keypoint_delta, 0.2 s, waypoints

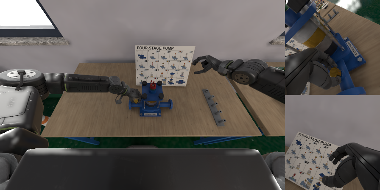R 281 348 393, -50 81 30, 0 -34 94, 38, tips 13 14 104, 20 65 105, 5 64 105, -8 34 55, -17 33 50. L -45 550 304, -1 100 0, -98 -1 -18, 20, tips 13 -24 104, 20 -56 106, 5 -57 105, -8 -34 53, -18 -33 48. Base. Head 0 57. Camera 1439, 0 84 54, 100 0 0

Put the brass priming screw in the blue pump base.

R499499499501502497501499505t500500500i500500500m500500500r500501500l500500500 L499498500519501517486500487t501485496i499510497m500510497r500499499l499499498 B500500500
